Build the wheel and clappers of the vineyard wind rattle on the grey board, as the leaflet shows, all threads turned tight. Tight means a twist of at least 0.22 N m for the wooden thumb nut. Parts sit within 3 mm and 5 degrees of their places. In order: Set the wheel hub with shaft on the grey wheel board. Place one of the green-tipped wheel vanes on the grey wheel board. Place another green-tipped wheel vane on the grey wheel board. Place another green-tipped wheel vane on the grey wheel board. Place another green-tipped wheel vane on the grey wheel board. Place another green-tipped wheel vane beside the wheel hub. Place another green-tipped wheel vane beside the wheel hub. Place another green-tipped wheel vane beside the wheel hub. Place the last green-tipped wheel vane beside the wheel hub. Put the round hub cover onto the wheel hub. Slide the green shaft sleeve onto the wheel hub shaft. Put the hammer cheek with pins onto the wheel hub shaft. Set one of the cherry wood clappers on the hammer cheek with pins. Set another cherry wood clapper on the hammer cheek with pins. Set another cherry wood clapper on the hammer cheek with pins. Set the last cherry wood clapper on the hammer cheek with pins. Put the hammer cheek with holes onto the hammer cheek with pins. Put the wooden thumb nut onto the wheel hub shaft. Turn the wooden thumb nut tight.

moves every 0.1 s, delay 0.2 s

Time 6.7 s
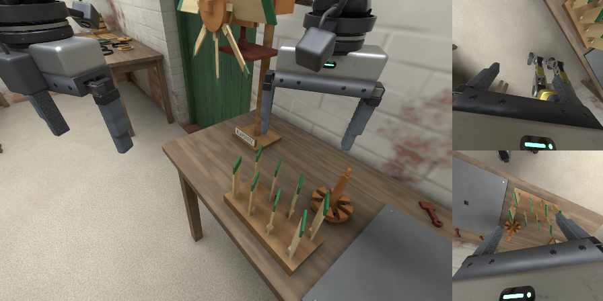C539 R529542319500600500406500534110e585499277 L450539314500600500594500466110e387489277

hold
hold
hold
R508503504500502500500
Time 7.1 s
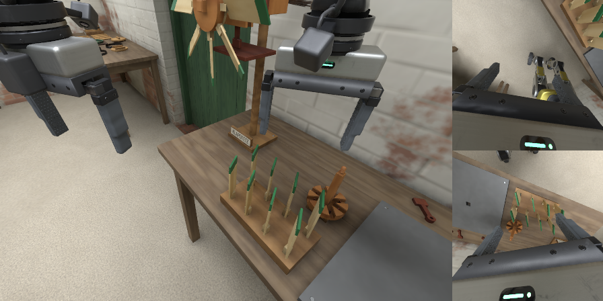C539 R529542319500600500406500534110e586499276 L450539314500600500594500466110e388490278

R516506509500503500500
R524511514500505500500
R530516517500508500460
R534522521500511500460
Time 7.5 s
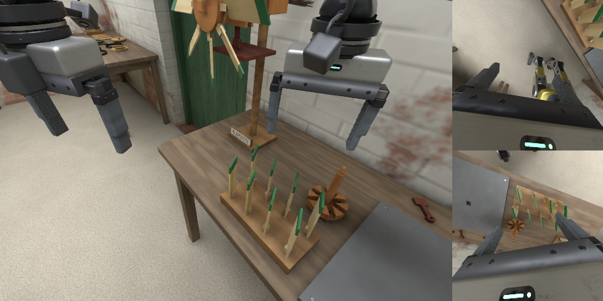C539 R533544322500600500407500537110e587500276 L450539314500600500594500466110e388490278

R538527524500513500460
R539530526500513500472
R539531525500514500500
R538532525501515500500
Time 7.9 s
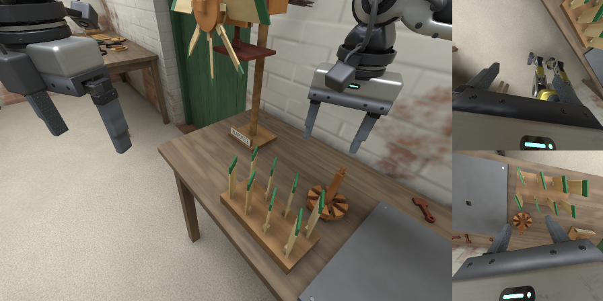C539 R549555331500600500415500553070e593506275 L450539314500600500594500466110e388490278

R537533524501514500500
R534534522500513499500
R530532520500512499500
R522528516501510500500
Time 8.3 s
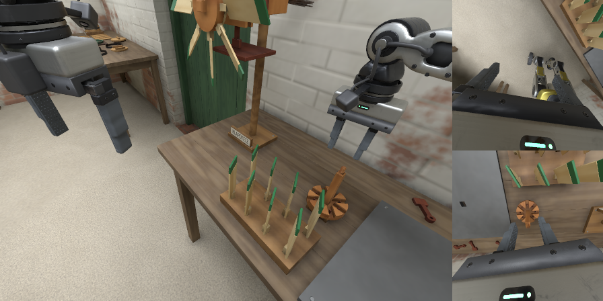C539 R566569342499600500429500570044e595515276 L450539314500600500594500466110e388490278

R516524511501507500500
R510519506
R504513504500502499500
R501506502
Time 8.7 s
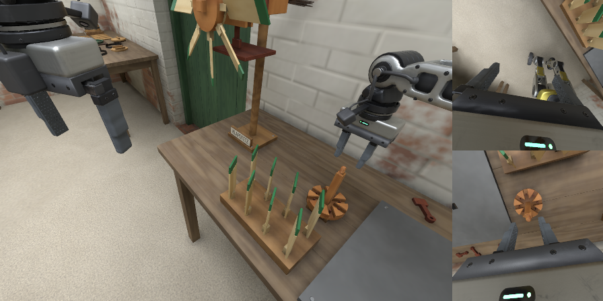C539 R575581348500600500439500579044e593522278 L450539314500600500594500466110e388490278

R500501500501500500500
hold
R501500500500500500500
hold
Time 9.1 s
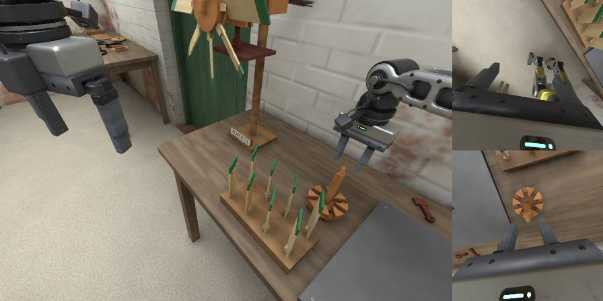C539 R576584349500600500440500580044e593524279 L450539314500600500594500466110e388490278

hold
hold
R499510500
R499520500
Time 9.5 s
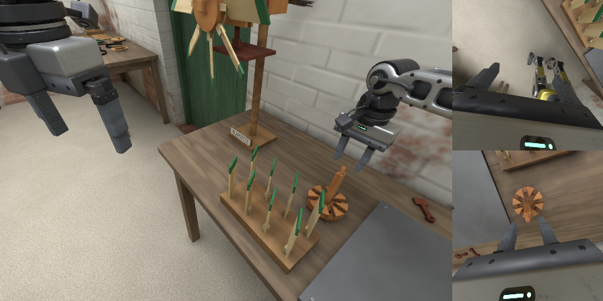C539 R576584349500600500440500580044e593524279 L450539314500600500594500466110e388490278

R499524500
R499523500
R499523500
R500522500
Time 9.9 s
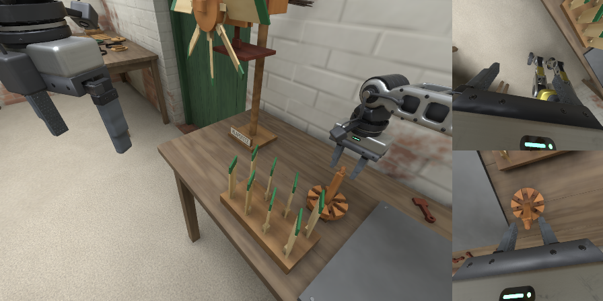C539 R576592349500600500440500580044e592527279 L450539314500600500594500466110e388490278

R500518500
R499514500
R499507500
R500502500
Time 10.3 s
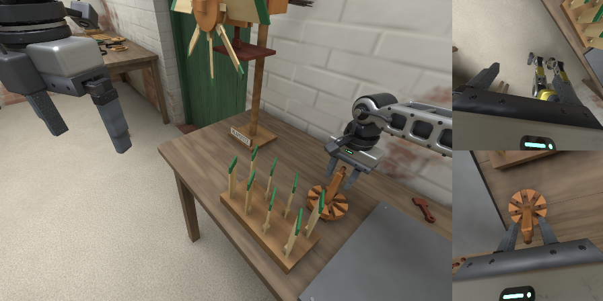C539 R575601349500600500440500580044e591532280 L450539314500600500594500466110e388490278

hold
R500500500500500500460
R500500500500500500460
R500500500500500500460
R500500500500500500483
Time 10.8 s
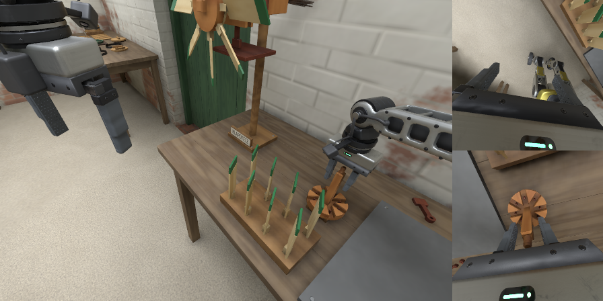C539 R575602349500600500440500580042e591533280 L450539314500600500594500466110e388490278

hold
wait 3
R500490500
R500480500
R501478498500501500500e505485497
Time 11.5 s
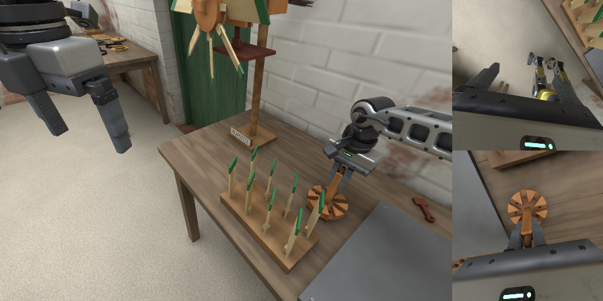C539 R575602349500600500440500580018e591533280 L450539314500600500594500466110e388490278

R503482493500504500500
R509488485500509500500
R513492476500514500500
R518495465499519500500
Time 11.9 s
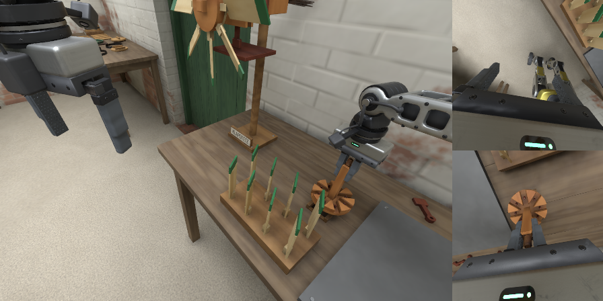C539 R577593347500600500443500582018e594528278 L450539314500600500594500466110e388490278

R522496458499524501500
R525497453500528501500
R526498450500530500500
R526499450499532500500
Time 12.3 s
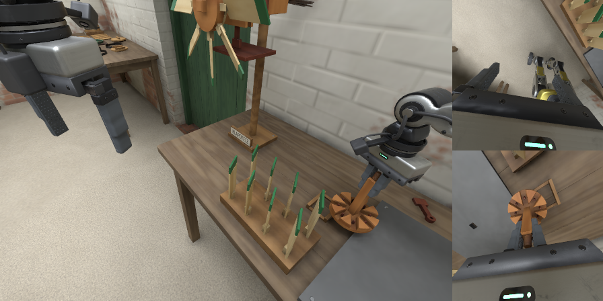C539 R584591333500600500467500594018e607525266 L450539314500600500594500466110e388490278

R527501450499533500500
R527502450500533500500e520497449
R526502450500533500500
R525502452499533500500
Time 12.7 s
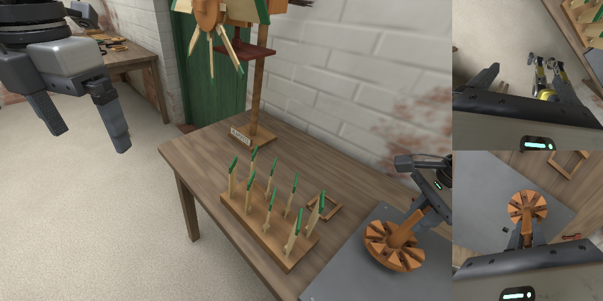C539 R597591308500600500521500598018e621523244 L450539314500600500594500466110e388490278

R523504455499531500500
R520505462500527500500
R516505470500522500500
R512505479499516500500
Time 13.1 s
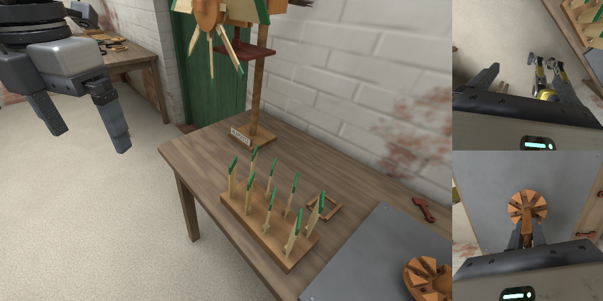C539 R607593287500600500564500577018e626525221 L450539314500600500594500466110e388490278

R507506487499510500500
R503504494500505500500
R501501498
hold
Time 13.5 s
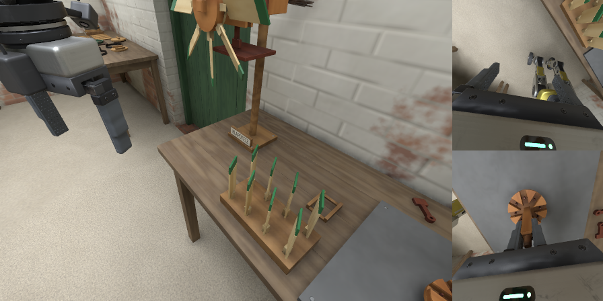C539 R612595279500600500579500561018e626527210 L450539314500600500594500466110e388490278

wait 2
R500504500
R499509499
R499509499
R500507500
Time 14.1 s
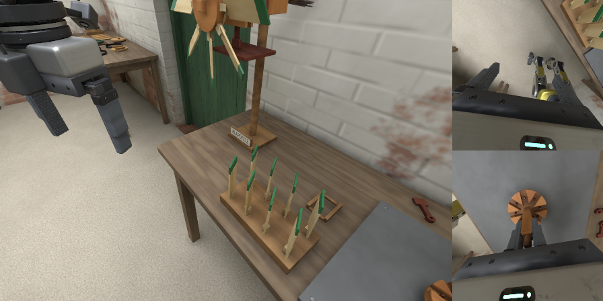C539 R612596279500600500580500560018e626527209 L450539314500600500594500466110e388490278

R500507500
R500507500
R500507500
R500506500
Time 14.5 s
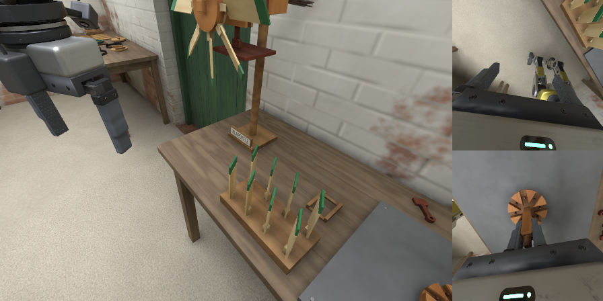C539 R612600278500600500580500560018e626528210 L450539314500600500594500466110e388490278

hold
hold
hold
hold
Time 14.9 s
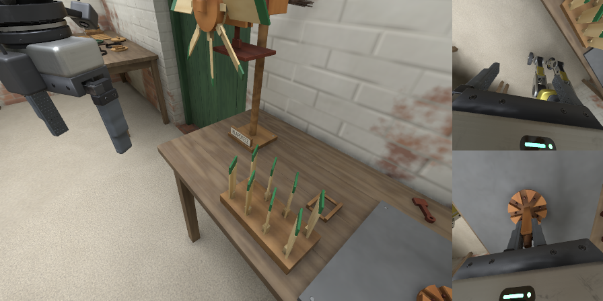C539 R612602279500600500580500560018e626528210 L450539314500600500594500466110e388490278

hold
R500501500500500500510
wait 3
R500500500
hold
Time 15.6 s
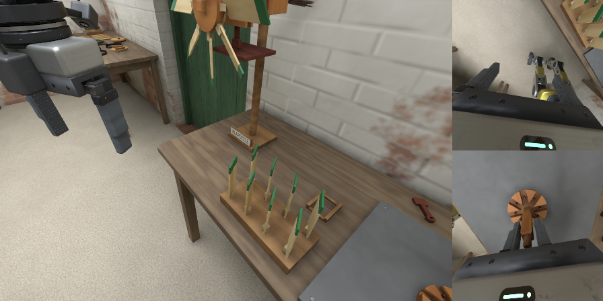C539 R612602279500600500580500560028e626528210 L450539314500600500594500466110e388490278

R500495500
R500485500
R500477500
R500475500
R500474500
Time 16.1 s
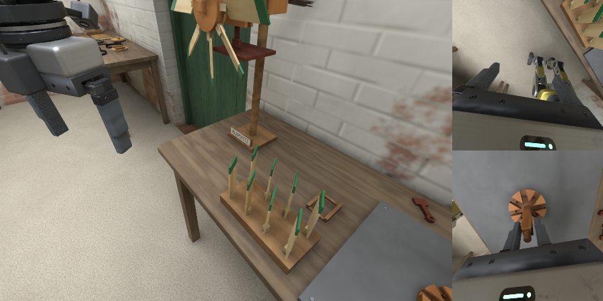C539 R612598278500600500580500560028e626528210 L450539314500600500594500466110e388490278

R500474500
R498480503500499501500
R494488509501496503500
R488496516502493507500
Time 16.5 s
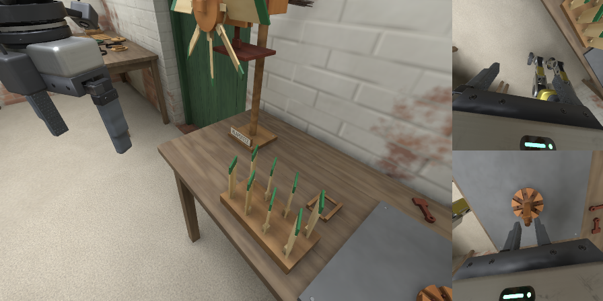C539 R611587279500600500580500561028e626526208 L450539314500600500594500466110e388490278

R480501521503489511500
R471505524505485516536e500497520
R464507527508482520500e500498520
R460508529511482522500
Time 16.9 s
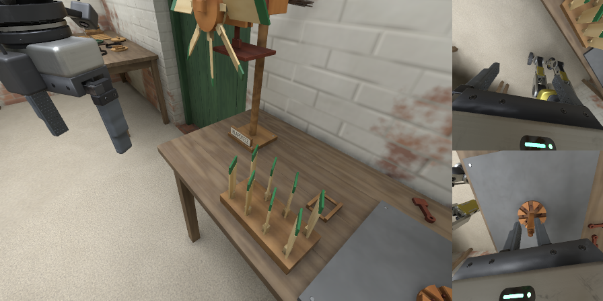C539 R606585285490599503572506569028e626526213 L450539314500600500594500466110e388490278

R457508529513485523500
R456507529515488524500
R456506529517491525500
R458507529517494524500
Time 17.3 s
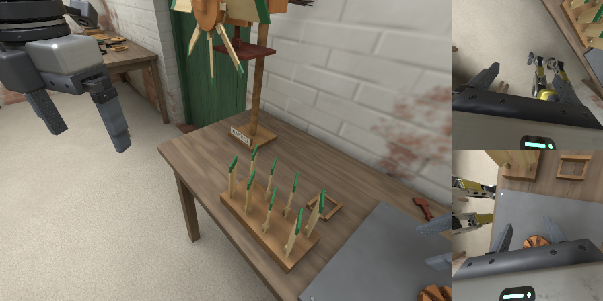C539 R589588297457590510549513586064e626526222 L450539314500600500594500466110e388490278

R461507529516498521500
R467508526514501518500
R473509522511503514500
R480508517507503509500
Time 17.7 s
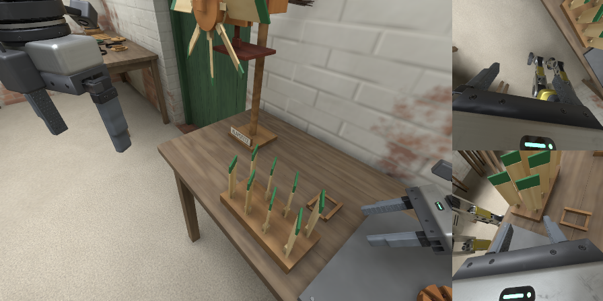C539 R568591312426562526536504593064e625535229 L450539314500600500594500466110e388490278

R486506510504502504500
R492504505e498502506
R497502502
hold
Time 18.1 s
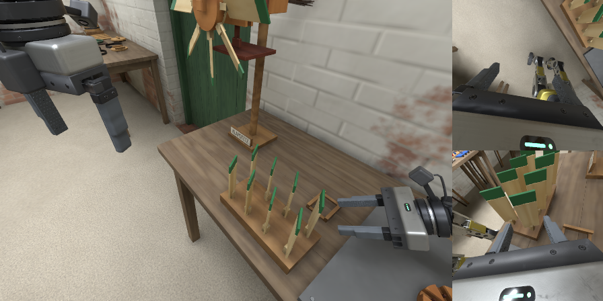C539 R561594318420550533539500592064e623543234 L450539314500600500594500466110e388490278

hold
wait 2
R493504503
R486508506
R484509507
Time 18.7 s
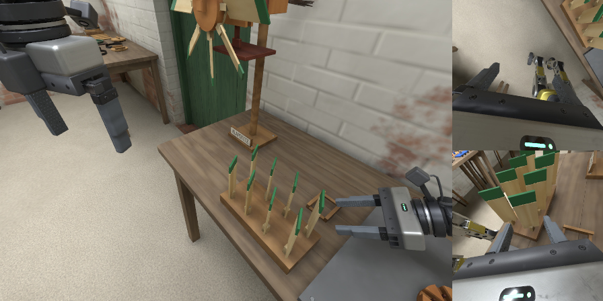C539 R560595319420550534539500592064e622542235 L450539314500600500594500466110e388490278

R486509507499500500500
R488508505
R490506504
R495503502
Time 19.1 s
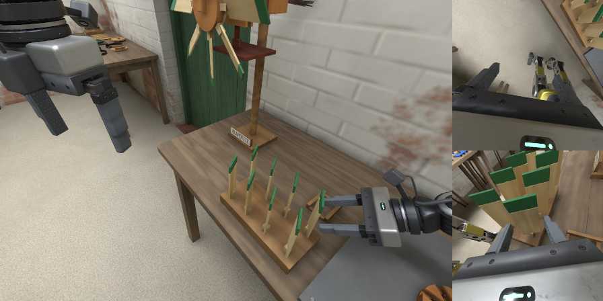C539 R553599322420550533539500592064e620545240 L450539314500600500594500466110e388490278

R498501500
hold
R500500500500500500460
R501500500500500500460
R500500500500500500460
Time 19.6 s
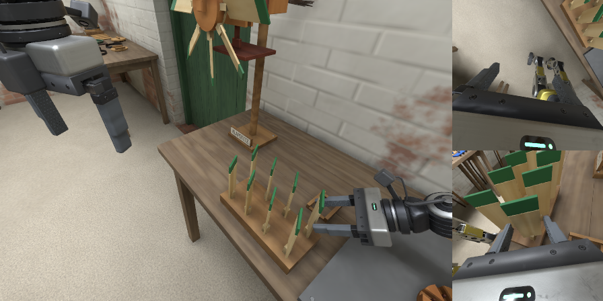C539 R551600323420551533539501592064e619546242 L450539314500600500594500466110e388490278

R500500500500500500490
R500500500500500500490
R500500500500500500490
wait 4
R500490500
R500479500
R500475500
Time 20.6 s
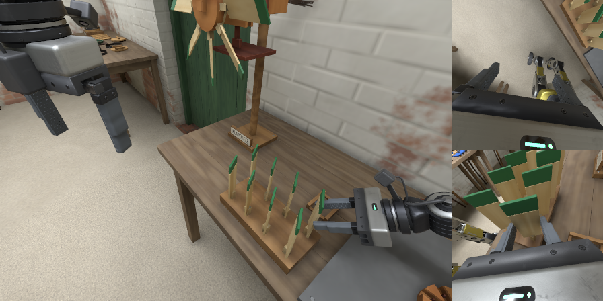C539 R551600323420551533539501592050e619546242 L450539314500600500594500466110e388490278

R501476500
R504484498497499499500
R507493496492498497500
R514503494487497494500e499483509
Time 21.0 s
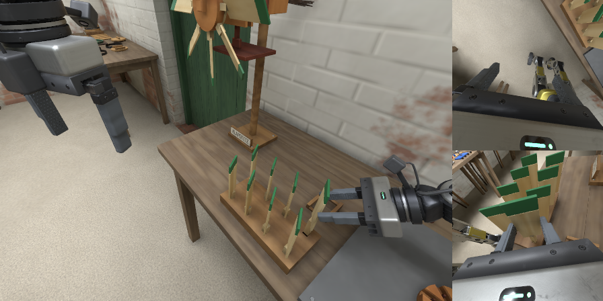C539 R551592323421551533539500592050e621541240 L450539314500600500594500466110e388490278

R519509492482496491500
R525515489477497488500
R529519486473497484500
R532520486471497481500
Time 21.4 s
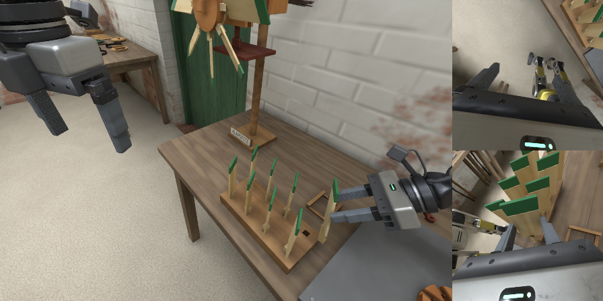C539 R557591320424562519536515592050e621535244 L450539314500600500594500466110e388490278

R533521486471498479500
R532521486472498477500
R532521486473498476500
R530520488476499475500
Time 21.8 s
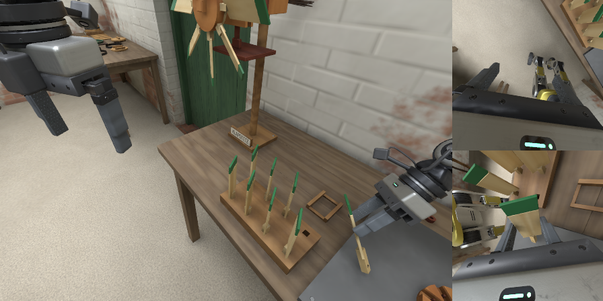C539 R571599314444581485541543581050e615529255 L450539314500600500594500466110e388490278

R528520489479499475500
R523518490482499478500e473507525
R518516492487499482500
R512512495492499488500
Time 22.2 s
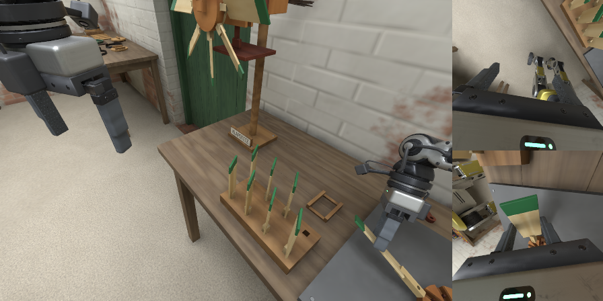C539 R585608308476585452558552563050e604530270 L450539314500600500594500466110e388490278

R506509497495499493500
R503507499498499496500e496511503
R501504500499500498500
R501502500
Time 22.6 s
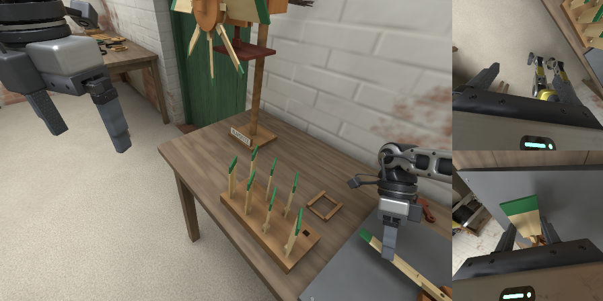C539 R590613306492580441567549556050e597534276 L450539314500600500594500466110e388490278

hold
R500500500
hold
hold
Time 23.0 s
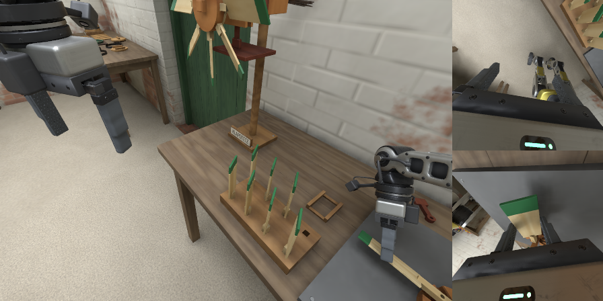C539 R591615305494579439568548556050e596536276 L450539314500600500594500466110e388490278

R500504501500500499500
R501507501500500498500
R500509500
R500508500
R500508500
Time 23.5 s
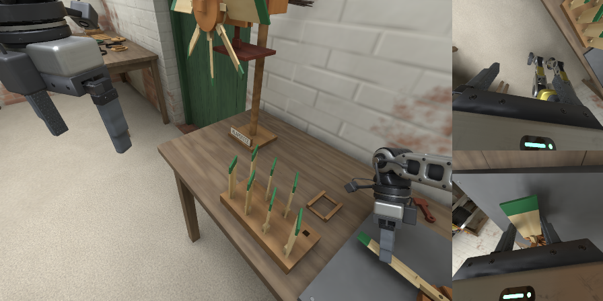C539 R591617306496579439569546555050e595537276 L450539314500600500594500466110e388490278

R500507500
hold
hold
hold
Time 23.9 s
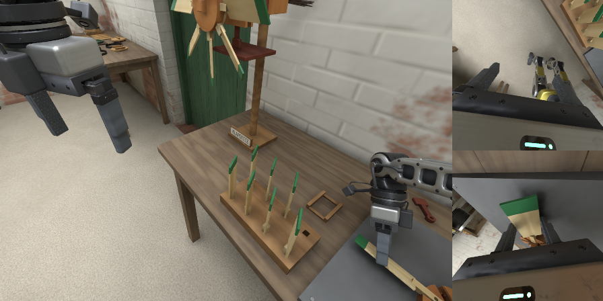C539 R591620306495579439569547555050e594540277 L450539314500600500594500466110e388490278

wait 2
R500499500500500500510
R500498500500500500508
hold
R500499501
R501492506
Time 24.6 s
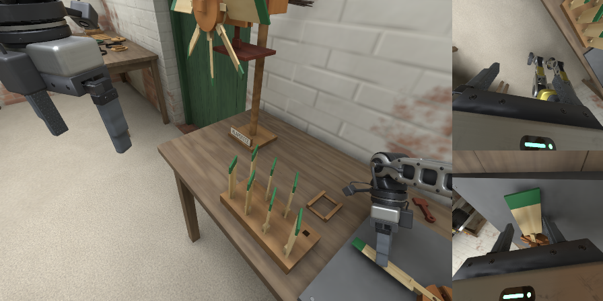C539 R591620306495579439569546556058e594539277 L450539314500600500594500466110e388490278

R500485512
R498483512501500502500
R495484508502501504500
R490487503505501510500
